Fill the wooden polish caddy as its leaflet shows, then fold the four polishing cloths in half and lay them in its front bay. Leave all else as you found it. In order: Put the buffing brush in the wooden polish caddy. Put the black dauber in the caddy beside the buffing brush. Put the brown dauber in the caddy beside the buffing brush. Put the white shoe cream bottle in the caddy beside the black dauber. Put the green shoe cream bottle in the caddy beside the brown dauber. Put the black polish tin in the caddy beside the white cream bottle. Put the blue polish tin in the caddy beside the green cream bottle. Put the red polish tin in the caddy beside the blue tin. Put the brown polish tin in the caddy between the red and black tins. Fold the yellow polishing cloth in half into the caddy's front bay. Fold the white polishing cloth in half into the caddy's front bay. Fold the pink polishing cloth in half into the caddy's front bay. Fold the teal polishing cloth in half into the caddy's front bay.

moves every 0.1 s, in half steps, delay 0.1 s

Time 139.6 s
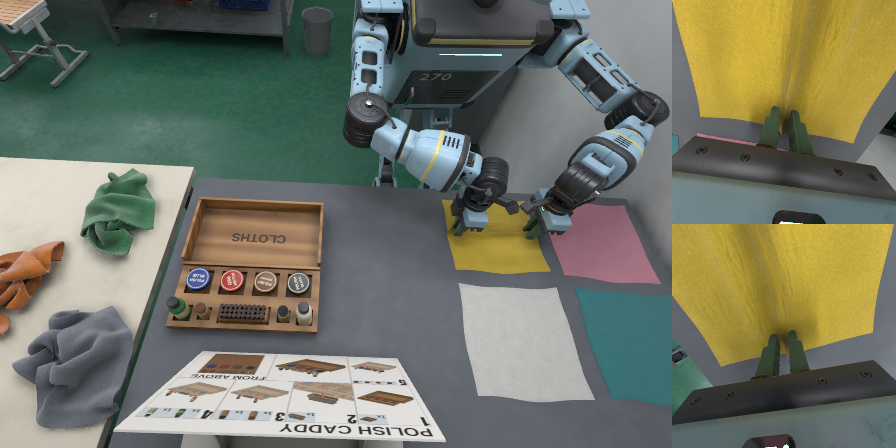C556 R592691374500600500496500400013e522628407 L641691372500600499503501600014e697633425

R499508497498500499496 L502508501502500501495
hold
hold
hold
R497508497500500500497 L502508501501500498497
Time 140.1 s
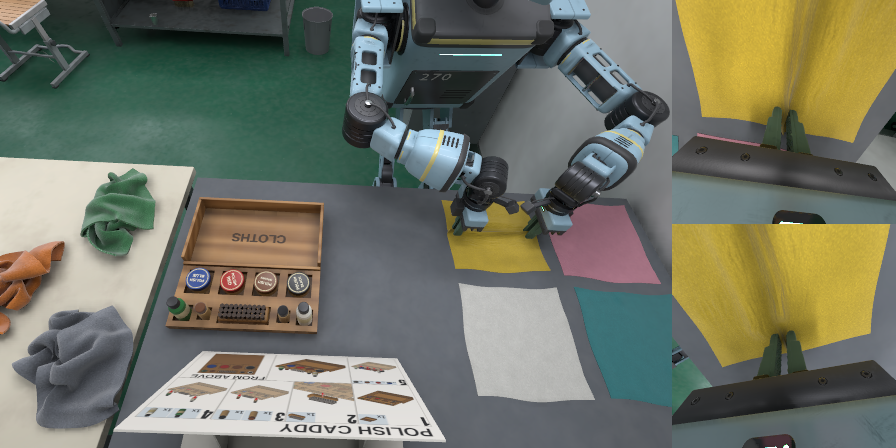C556 R592691374500600500496500400009e522628407 L640691372499600499503501600009e697633425

hold
R497508497500500500503 L502510501502500501505
L502508501502500501500
R497508497499500502495 L502508501501500498495
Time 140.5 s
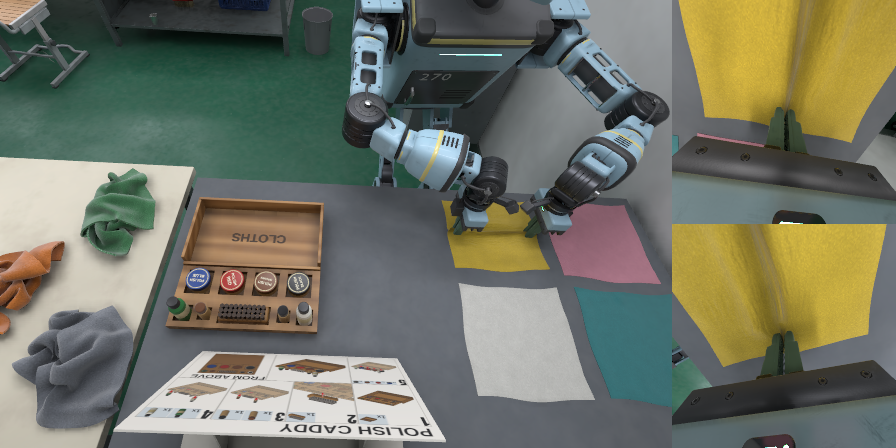C556 R592691374501600500497500400005e522628407 L640691372499600500503500600005e697633425

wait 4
L502510501
hold
L502508501
hold
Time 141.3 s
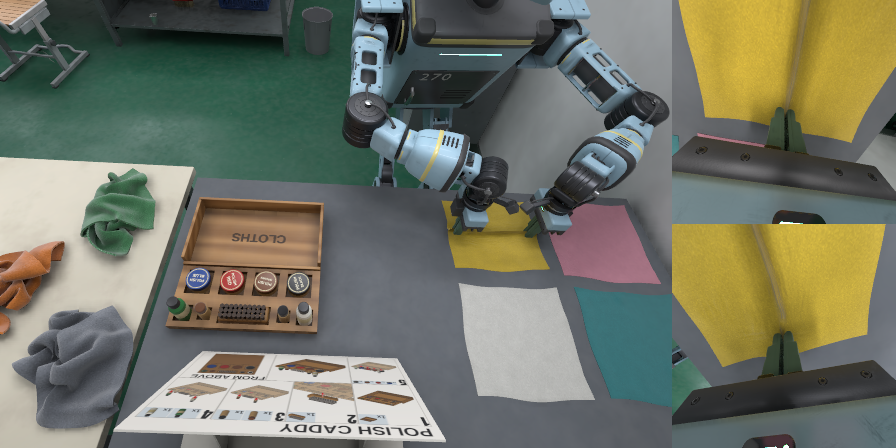C556 R592691374500600500497500400002e522628407 L640691372500600499503501600002e697633425

hold
R498502499 L502502501
R498494499 L502492501502500501500
R498476499 L502476501
R498458499 L502458501
R498450499 L502450501
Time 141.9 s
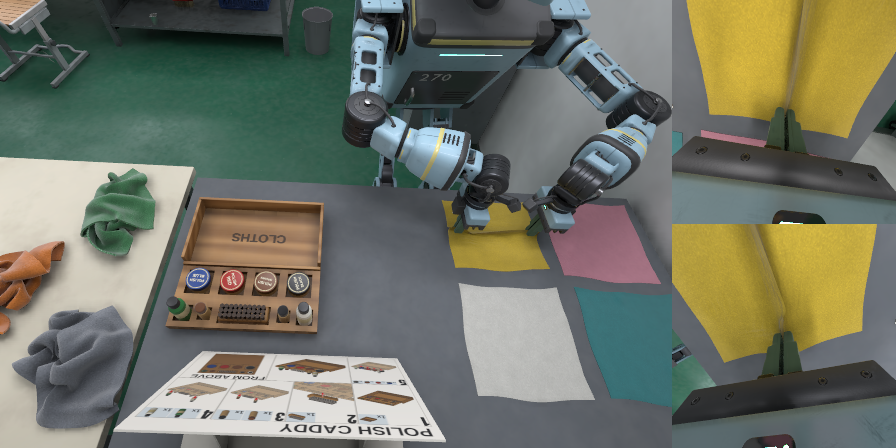C556 R592686373500600500497500400002e522626406 L641686372500600500503500600002e698631425

R500448500 L500446500
R500448500 L502446501
R500446500 L502446501
R498446499502500501500 L500446500
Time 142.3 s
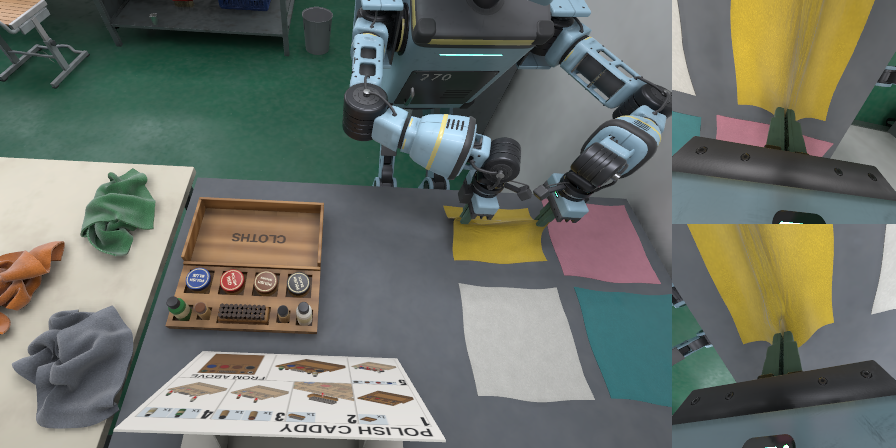C556 R592675373500600500497500400002e521620406 L641674372500600500503500600002e698626424

R498446499e500466500 L501446498
R500446500 L501446498e499466497
R500446500 L500446500
R500446500 L502446501
